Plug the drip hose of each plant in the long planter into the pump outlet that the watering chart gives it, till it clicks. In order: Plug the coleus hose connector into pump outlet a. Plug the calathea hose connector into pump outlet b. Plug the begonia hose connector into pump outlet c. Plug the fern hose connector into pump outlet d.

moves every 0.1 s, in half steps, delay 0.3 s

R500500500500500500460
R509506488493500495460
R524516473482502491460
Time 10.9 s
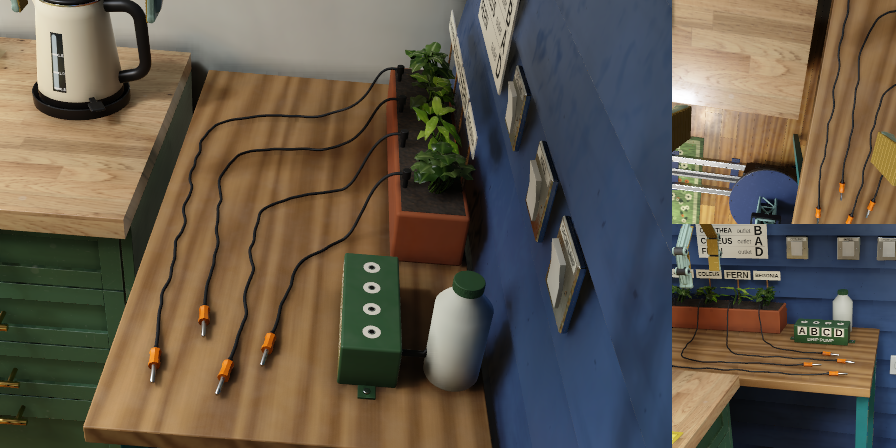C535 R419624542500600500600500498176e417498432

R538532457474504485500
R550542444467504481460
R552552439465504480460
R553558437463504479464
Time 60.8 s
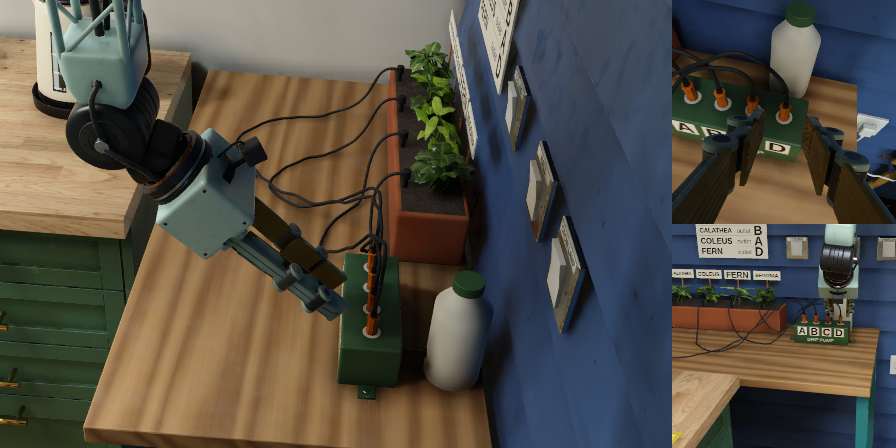C535 R507671457572569505507500400049e442499430

R483484500
hold
hold
hold
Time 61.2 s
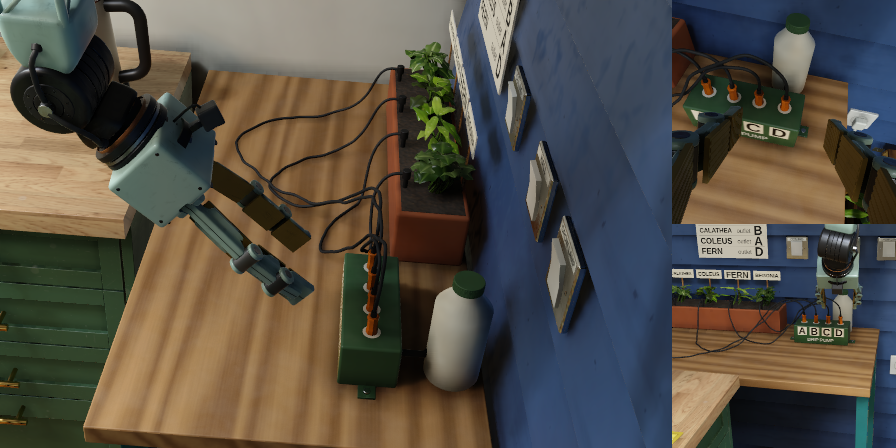C535 R497661457572569505507501400089e430490419

hold
R500500500
hold
hold
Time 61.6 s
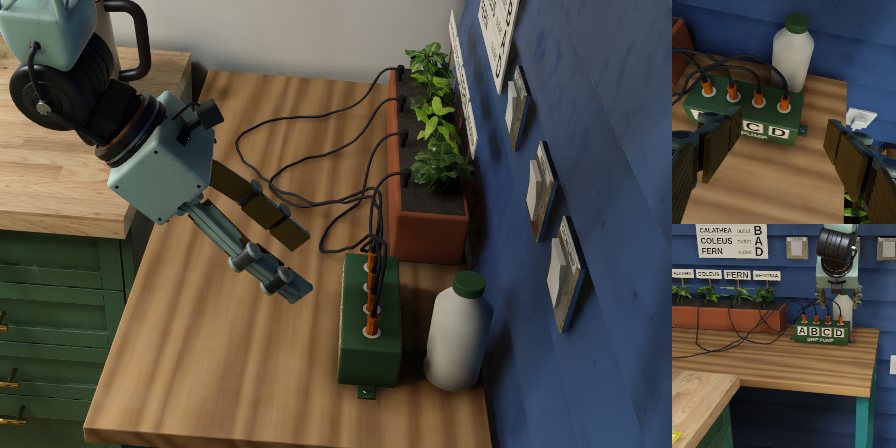C535 R497662457572569505506500400089e430490418

hold
hold
hold
hold
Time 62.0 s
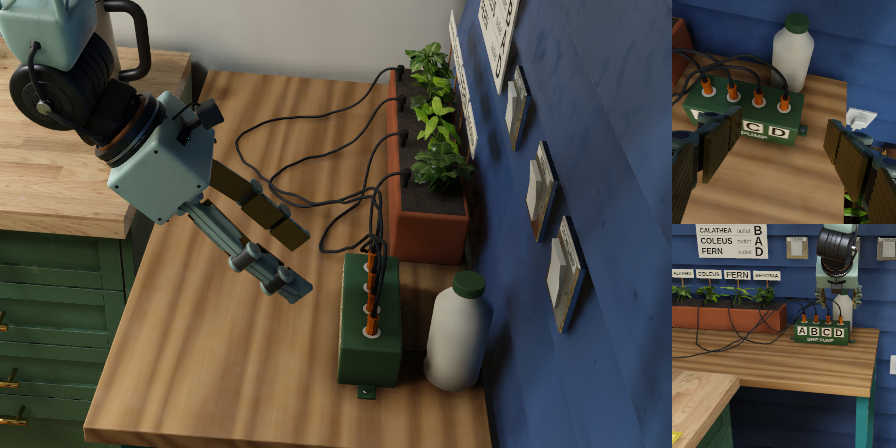C535 R497662457572569505506500400089e430490418

hold
hold
hold
hold
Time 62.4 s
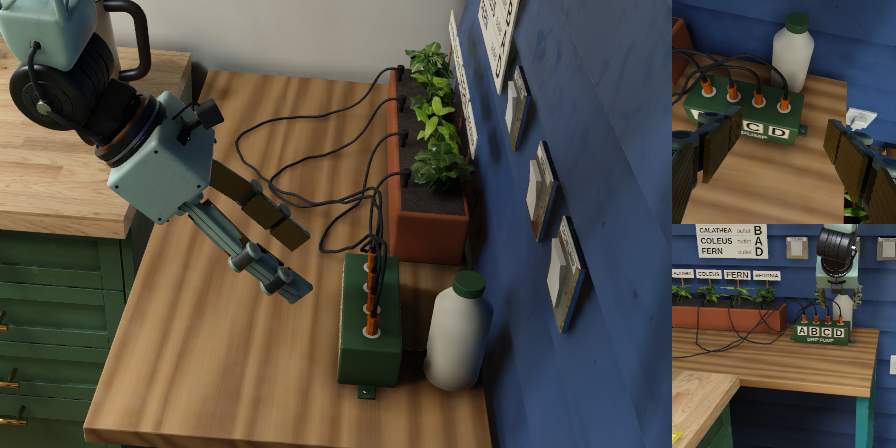C535 R497662457572569505506500400089e430490418

done
